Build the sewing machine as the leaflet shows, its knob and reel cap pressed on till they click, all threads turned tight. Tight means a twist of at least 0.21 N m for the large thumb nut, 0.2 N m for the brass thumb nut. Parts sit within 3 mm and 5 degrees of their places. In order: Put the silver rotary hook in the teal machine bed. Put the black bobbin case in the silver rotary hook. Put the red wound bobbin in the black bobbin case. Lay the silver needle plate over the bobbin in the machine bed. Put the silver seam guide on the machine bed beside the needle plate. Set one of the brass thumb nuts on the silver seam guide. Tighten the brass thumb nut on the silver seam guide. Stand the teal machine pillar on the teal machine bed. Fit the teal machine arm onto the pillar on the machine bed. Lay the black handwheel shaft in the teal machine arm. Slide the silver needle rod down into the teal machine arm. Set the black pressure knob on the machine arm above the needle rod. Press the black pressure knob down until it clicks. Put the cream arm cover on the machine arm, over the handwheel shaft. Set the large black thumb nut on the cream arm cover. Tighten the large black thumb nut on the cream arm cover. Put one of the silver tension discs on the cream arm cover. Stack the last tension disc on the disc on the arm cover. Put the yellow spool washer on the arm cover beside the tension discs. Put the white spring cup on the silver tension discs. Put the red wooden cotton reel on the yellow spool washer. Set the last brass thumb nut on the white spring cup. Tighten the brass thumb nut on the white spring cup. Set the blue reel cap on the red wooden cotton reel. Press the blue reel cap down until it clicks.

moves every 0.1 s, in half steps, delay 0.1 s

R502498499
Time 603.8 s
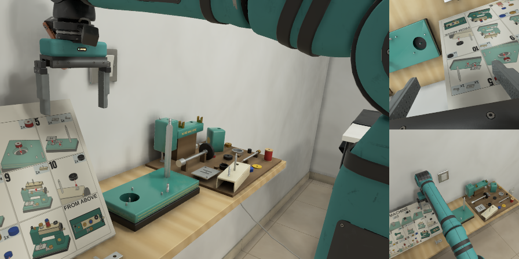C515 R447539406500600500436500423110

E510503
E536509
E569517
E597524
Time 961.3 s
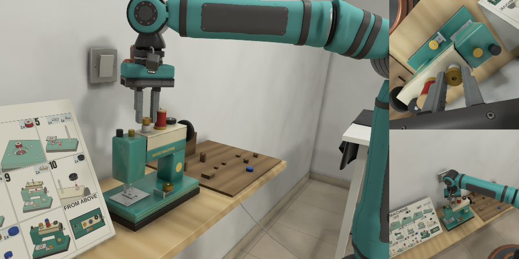C515 R477550434500600500404500473023

R502498501500650500500
R502498500500648500500
R502498502500648500500
R503498501500640500500
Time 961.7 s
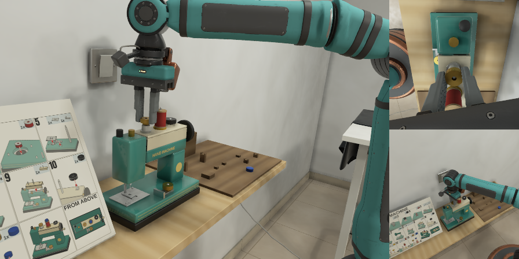C515 R477550434500600500415500553023

R503498501500602500500
R503498500501558499500
hold
hold
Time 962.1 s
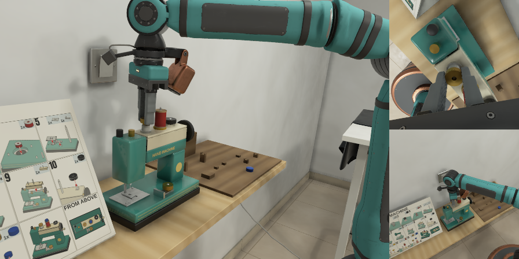C515 R477550434500600500446500584023

hold
R503498502500500500500
R503498502500474500510
R503498502500430500507
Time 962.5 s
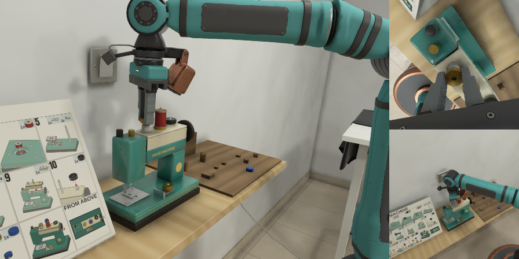C515 R477550434500600500447500585023

R503498499500388500500
R503496500500364500500
R503496500500356500500
R503496501500352500500
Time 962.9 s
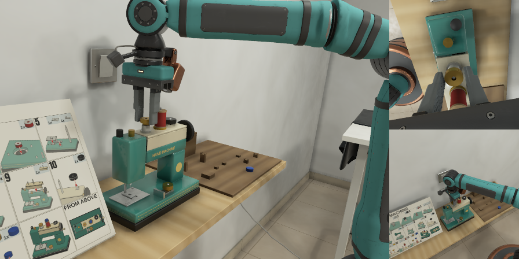C515 R477550434500600500409500540030

R504498501500352500500
R504498500500352502500
R504496500500352502500
R503496499499352502500
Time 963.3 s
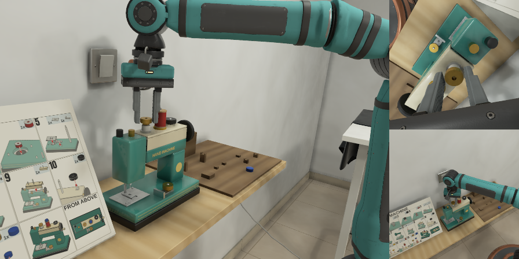C515 R477550434500600500413500450030

R503496499500352500500
R503498500500352500500
R503498500500352500500
R503496501500352500500
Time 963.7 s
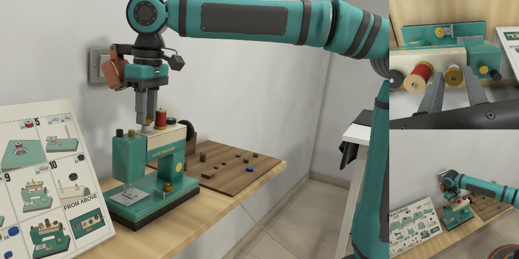C515 R477550434500600500479500402030

R502496502500352500500
R502496500500352500500
R502498500498352500500
R503498499498352499500
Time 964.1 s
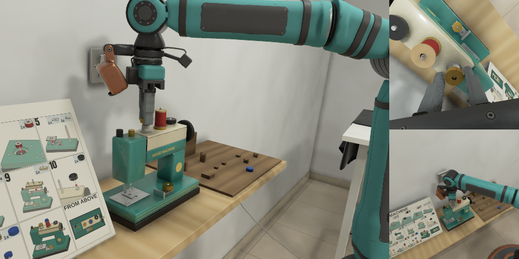C515 R477549434500600501559500419030

R504498501499352502500
R503496500499350501500
R503496501500350500500
R503496501500352500500
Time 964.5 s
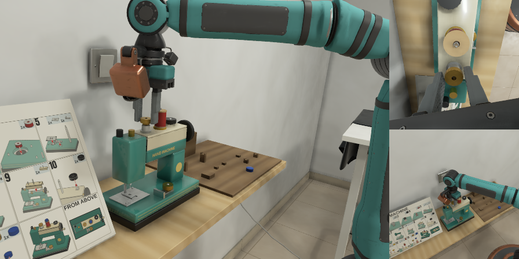C515 R477549434500600500599500490030

R502498500500378500500
R504498500500422500500
R504498501500488500486
R502498501500556500500
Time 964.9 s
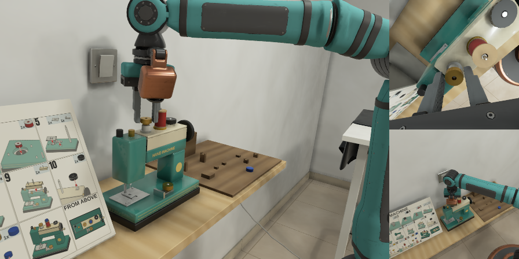C515 R477549434500600500591500541030

R502496501500608500500
R502496501500636500500
R502496500500646500500
R502498500500648500500
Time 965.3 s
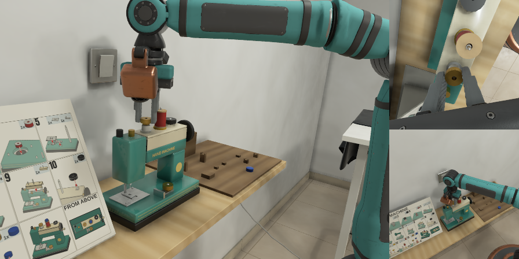C515 R477549434500600500597500475024

R502498500500648500500
R503498501500648500500
R503498500500648500500
R503498500500648500500
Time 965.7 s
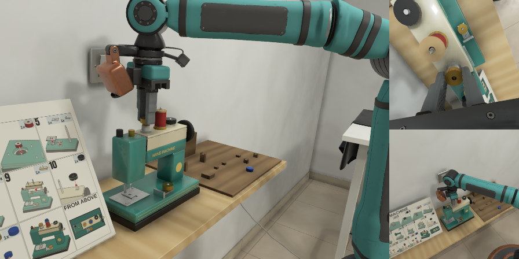C515 R477549434500600500547500412024

R502498501502648501500
R502498501502648501500
R502498500502648500500
R502498500502648500500
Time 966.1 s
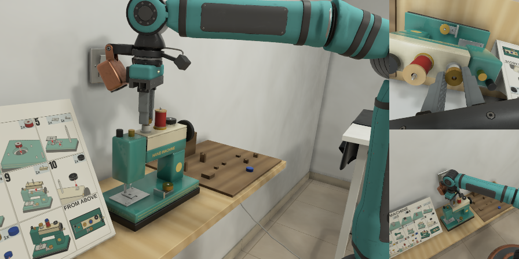C515 R477550434500600500466500406024

R503498501500648500500
R503498501501650502500
R503498500501650501500
R502498501500648500500
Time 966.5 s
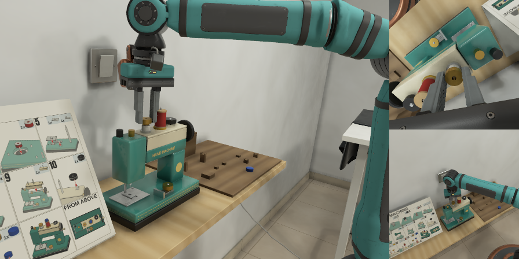C515 R477550434500600500407500463024

R502498501500648500500
R502498500500648500500
R502498500500648500500
R502498501500648500500
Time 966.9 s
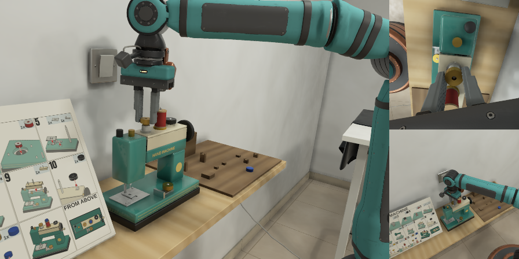C515 R477550434500600500410500544024

R503498501500624500500
R503498500500580500500
hold
hold
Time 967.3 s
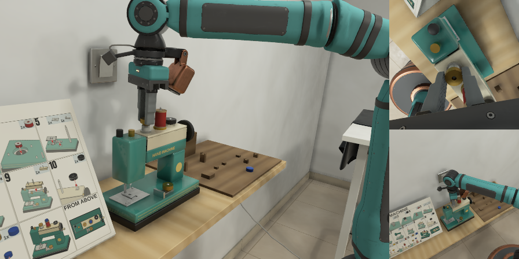C515 R477550434500600500446500584024

hold
hold
R503498499500454500510
R503498499500406500506
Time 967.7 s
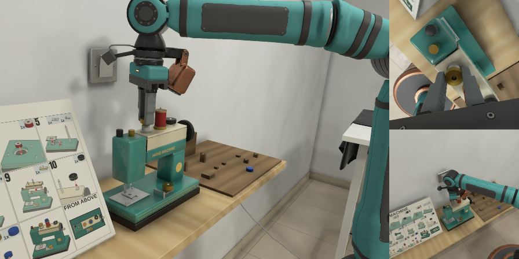C515 R477550434500600500447500585026

R503498499500370500500
R504496501500356500500
R503496500500354500500
R503496501500352500500
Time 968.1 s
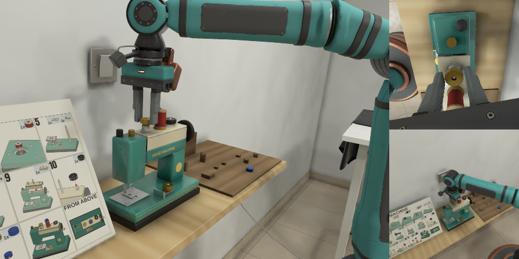C515 R477550434500600500405500531030

R502498502500352500500
R504498500500352502500
R504498501500352502500
R504496500499352502500
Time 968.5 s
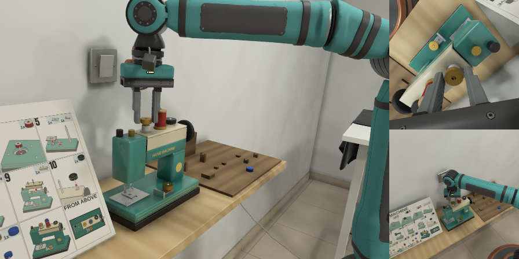C515 R477550434500600500413500450030

R503496500500352500500
R503498500500352500500
R503498501500352500500
R503498501500352500500
